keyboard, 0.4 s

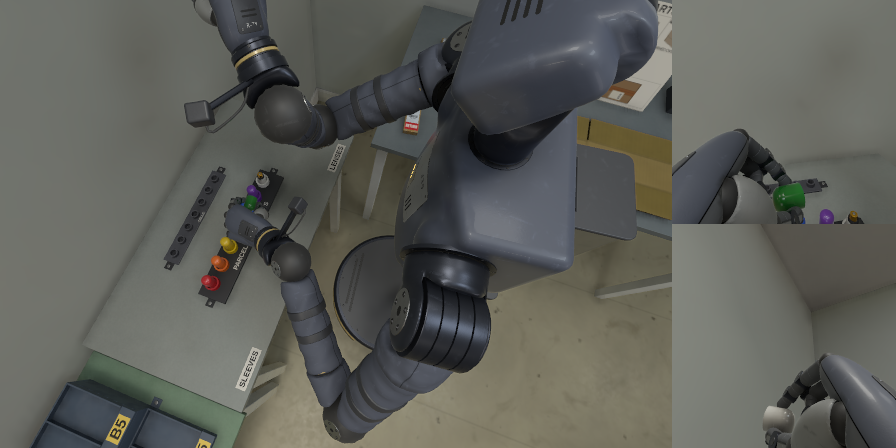R -188 274 443, -68 6 73, 21 -94 28, 10, tips 15 29 124, 15 64 125, 7 45 62, -10 43 56, -22 42 51. L -195 710 306, -12 73 67, 93 32 -18, 12, tips 15 -26 124, 15 -62 125, 7 -45 63, -11 -43 56, -22 -42 51. Base. Camera 1777, 0 94 34, 100 0 0

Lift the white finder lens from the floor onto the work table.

R> x10 L> f1 x12 B 54 0 0.9
